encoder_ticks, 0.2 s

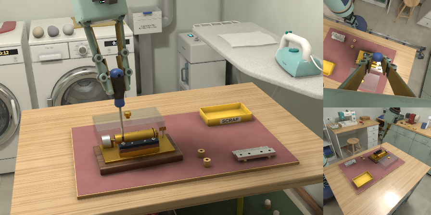R joints 41 42 79 10 76 -148, 671 -477 248, -11 31 -94, 97 24 -4, 31. Torso joints 145. Camera 755 580 652, -17 -90 -41, -98 20 -3
2510,2522,2946,2158,2917,368,31,145

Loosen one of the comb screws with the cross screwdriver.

2543,2484,3024,2240,2822,592,1,145
